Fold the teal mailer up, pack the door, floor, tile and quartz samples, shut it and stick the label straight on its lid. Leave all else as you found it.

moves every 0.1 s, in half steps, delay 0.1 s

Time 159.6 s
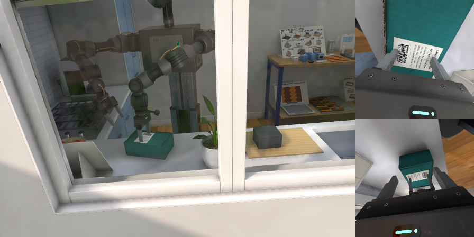C526 R404654570540591487530500595091e346564627 L439675559499600497469497405084e492575567

hold
hold
L502498501500500500466
hold
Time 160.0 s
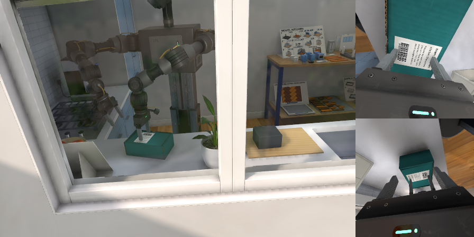C526 R404654569541591487530500595091e346564627 L439674559499600498469498405084e493574566

hold
hold
hold
hold
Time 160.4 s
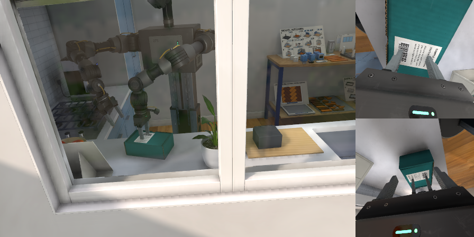C526 R404654569541591487530500595091e346564627 L439674559499600498469498405050e493574566

hold
hold
L500502500
L500508500
L500514500
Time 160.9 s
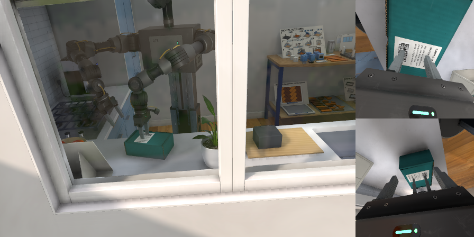C526 R404654569540591487530500595091e346564627 L439674559499600498469498405050e493575566

L500516500
hold
L501498503
L501488503
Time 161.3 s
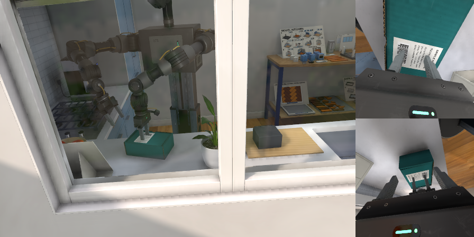C526 R404654570540591487530500595091e346564627 L439676559499600497469497405050e492576567

L500486500
hold
hold
L500498500500500500464
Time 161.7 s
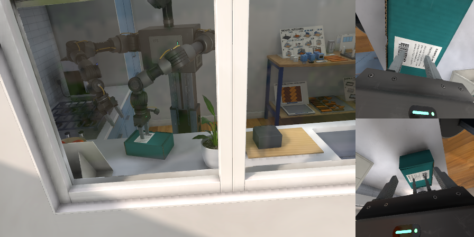C526 R404654569541591487530500595091e346564627 L439674559499600498469498405050e493574566

L500500500
hold
hold
hold
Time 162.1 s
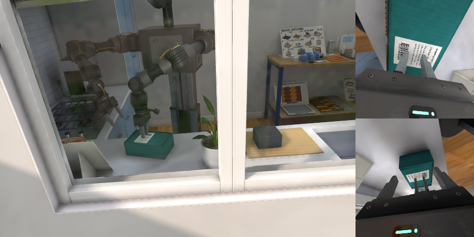C526 R404654569541591487530500595091e346564627 L439674559499600498469498405017e493574566

hold
hold
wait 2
L500508500
L500514500
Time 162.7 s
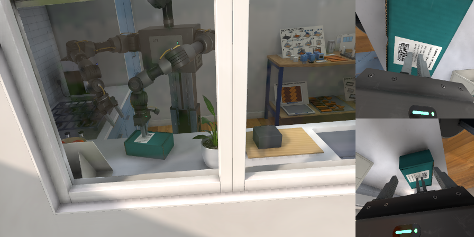C526 R404654569541591487530500595091e346564627 L439674559499600498469498405014e493575566

L502516501
L500510500
L502498501
L502488501
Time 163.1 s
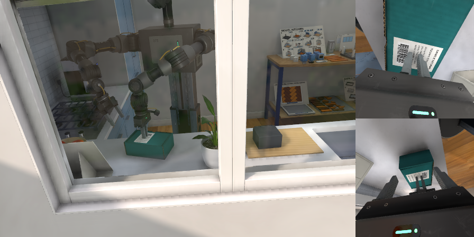C526 R404654570540591487530500595091e346564627 L439676559499600497469497405014e493576567

L500486500
hold
hold
hold
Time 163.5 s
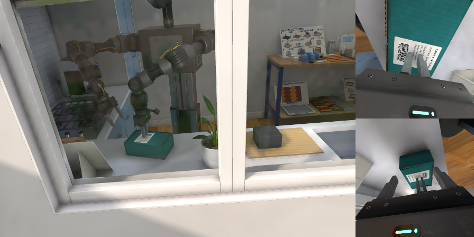C526 R404654569541591487530500595091e346564627 L439674559499600498469498405014e493575566

hold
hold
hold
hold
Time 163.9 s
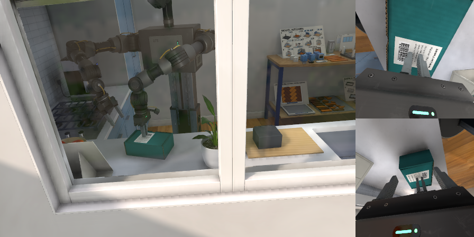C526 R404654569541591487530500595091e346564627 L439674559499600498469498405014e493575566

hold
L506466502502500501540
L517434500504500499540e522444485
L554426496504500499540
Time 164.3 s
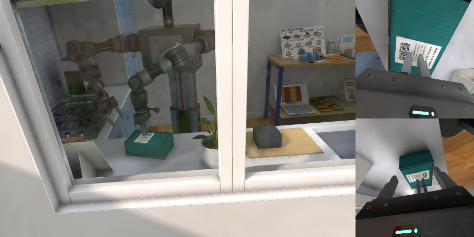C526 R404654569541590487530500595091e346564627 L440668559499600499469499405030e495570565

L597446496503500499530
L625458495
L634462494
L633464496e626460474
